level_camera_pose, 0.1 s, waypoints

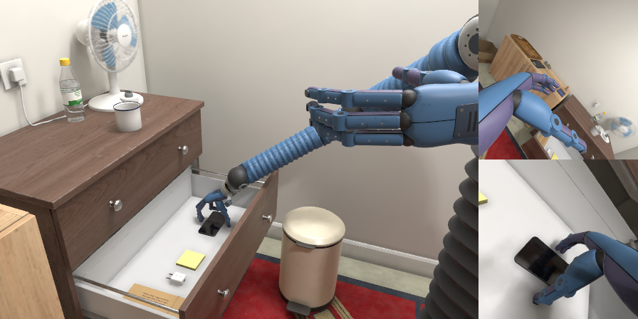R -93 933 1272, 1 100 -1, -93 1 38, 103, tips 15 -17 141, 23 100 143, 6 102 142, -9 31 70. L 147 135 457, -50 10 86, 86 -10 51, 116, tips 15 27 139, 23 -111 142, 6 -111 142, -11 -111 137. Camera 1315, 0 46 89, 100 0 0
R477733568501600499407501538103t500500500i500500500m500500500r500500500 L537534364450510586586490551116t500500500i500500500m500500500r500500500

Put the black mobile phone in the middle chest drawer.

R477724568501600499407501538104m500498500r500501499 L537534364450509586586490551116
